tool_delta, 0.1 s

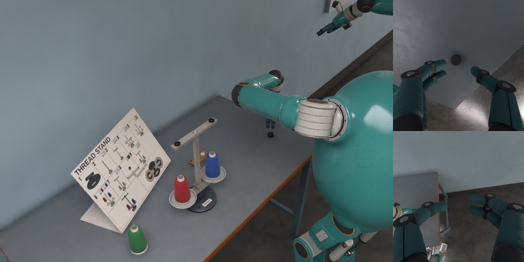R 541 655 1547, -46 71 54, 76 0 65, 37, tips 0 -28 129, 12 26 130, -12 26 130. L 301 1004 1353, 0 100 0, 22 0 98, 46, tips 0 32 145, 12 -31 146, -12 -31 146. Base. Camera 1088, -3 61 79, 100 5 0

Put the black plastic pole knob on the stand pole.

R500500500500500500501t500500500i500500500m500500500 L500500514500500500501t500500500i500499500m500499500 B500500500
